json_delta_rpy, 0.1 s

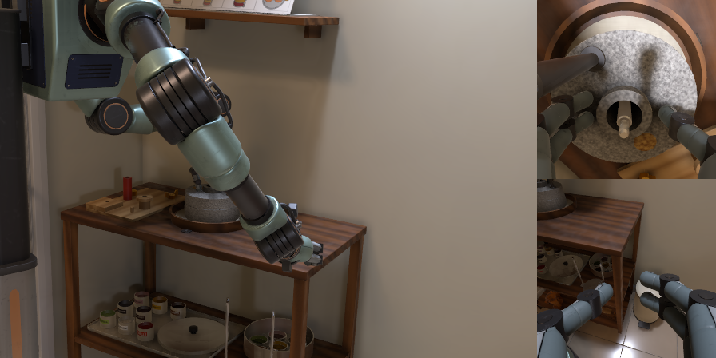R 356 -412 987, 72 51 -47, 61 -79 7, 27, tips 0 -22 145, 12 21 147, -12 21 146. L 566 173 966, 0 0 -100, -97 25 0, 68, tips 0 43 145, 12 -42 147, -12 -42 147. Base. Camera -546 -1338 1490, 64 73 -26, 76 -65 5

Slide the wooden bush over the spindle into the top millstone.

{"left": {"position": {"x": 0.3, "y": 0.2, "z": 4.9}}}
